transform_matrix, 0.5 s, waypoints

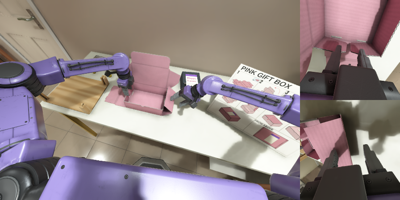R 487 -103 78, 7 54 -84, -12 -83 -55, 62. L 526 195 81, -2 0 -100, -99 15 2, 41. Base. Head 7 56. Camera 117 7 619, 55 7 -83, 12 -99 0
right matrix: 0.991 -0.118 0.071 0.487 -0.137 -0.828 0.544 -0.103 -0.005 -0.549 -0.836 0.078; gripper: 0.062
left matrix: -0.146 -0.989 -0.019 0.526 -0.989 0.146 0.002 0.195 0.000 0.019 -1.000 0.081; gripper: 0.041
base: 0.000 0.000 0.000
head: 0.125 0.984

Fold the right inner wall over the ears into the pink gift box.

right matrix: 0.991 -0.122 0.057 0.499 -0.134 -0.869 0.477 -0.028 -0.009 -0.480 -0.877 0.082; gripper: 0.054
left matrix: -0.143 -0.989 -0.029 0.525 -0.990 0.143 -0.001 0.197 0.005 0.029 -1.000 0.068; gripper: 0.042
